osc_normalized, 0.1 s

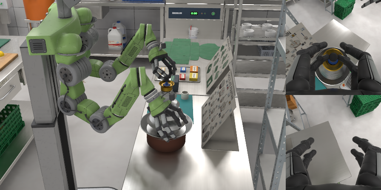R 496 -435 359, 56 -32 -77, -50 -87 0, 95, tips 18 -55 147, 18 56 147, -18 56 147, -18 -56 147. L 495 -34 401, 40 -63 -67, -84 -54 0, 30, tips 19 23 147, 18 -23 147, -18 -17 146, -18 17 145. Base. Camera 365 -1576 1149, 0 87 -48, 100 -2 -3

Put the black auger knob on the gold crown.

[0.000, 0.000, 0.000, 0.000, 0.000, 0.000, -0.51, 0.000, 0.000, 0.000, 0.000, 0.000, 0.000, 0.000, 0.000, 0.000, 0.000, 0.000, 0.000, 0.000, 0.001, -0.015, 0.000, 0.000, 0.000, 0.53, 0.000, 0.000, 0.000, 0.000, 0.000, 0.000, 0.000, 0.000, 0.000, 0.000, 0.000, 0.000, 0.000, 0.000, 0.000]
